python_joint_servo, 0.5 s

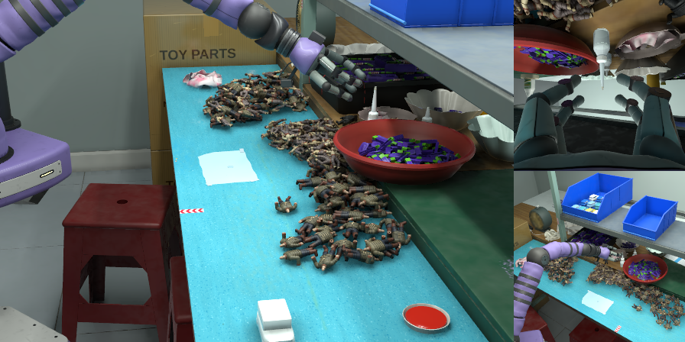R joints -58 49 -12 73 -75 20 7, 637 554 123, 80 33 -50, -38 92 0, 51, tips 18 -34 146, 18 33 147, -18 33 147, -18 -33 147. Torso joints 402. Camera 1330 -744 520, -55 75 -38, 81 59 1
arm.servo_j([-1.013, 0.847, -0.203, 1.270, -1.310, 0.342, 0.117])
arm.gripper.move(0.051)
arm.move_thumb(0.018, -0.034, 0.146)
arm.move_index(0.018, 0.033, 0.147)
arm.move_middle(-0.018, 0.033, 0.147)
arm.move_ring(-0.018, -0.033, 0.147)
torso.move(0.402)

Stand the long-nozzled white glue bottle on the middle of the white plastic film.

arm.servo_j([-0.919, 0.989, -0.099, 1.047, -1.214, 0.385, -0.057])
arm.gripper.move(0.031)
arm.move_thumb(0.018, -0.024, 0.146)
arm.move_index(0.018, 0.020, 0.146)
arm.move_middle(-0.018, 0.020, 0.146)
arm.move_ring(-0.018, -0.020, 0.146)
